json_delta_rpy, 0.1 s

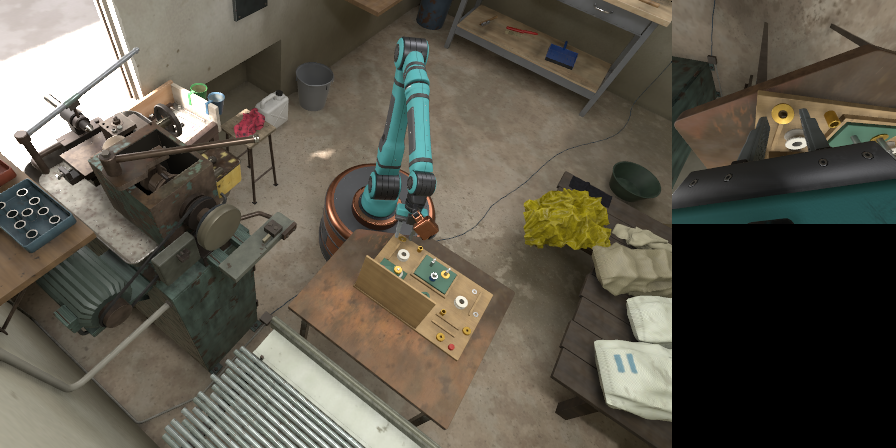R 394 241 839, 34 17 -92, -42 91 0, 42. Base. Camera 1303 383 2077, -52 -25 -82, -58 80 13

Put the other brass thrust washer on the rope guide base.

{"arm": {"position": {"x": -0.5, "y": 0.8, "z": -0.9}}}
